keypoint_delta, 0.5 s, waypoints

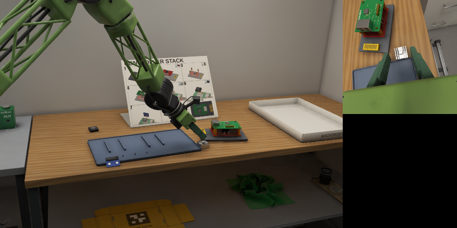R 121 528 1270, 65 72 24, 35 0 -94, 50. Base. Camera 1402, 1 33 94, 100 -2 0

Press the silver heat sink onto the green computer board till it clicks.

R514544506 B500500500
